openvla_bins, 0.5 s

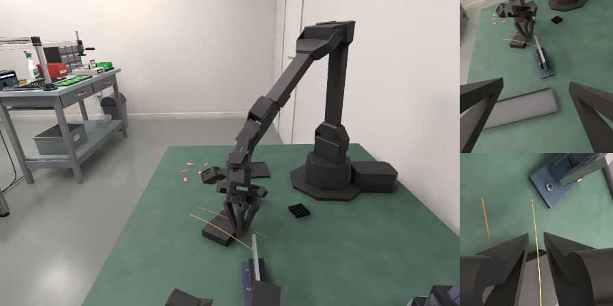R 22 170 591, -8 98 -18, -56 -19 -81, 15. L 12 150 230, 8 20 98, 94 31 -14, 66. Camera 441, -2 -91 -42

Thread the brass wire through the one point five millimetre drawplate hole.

123 137 128 128 129 129 58 128 128 128 128 128 128 255
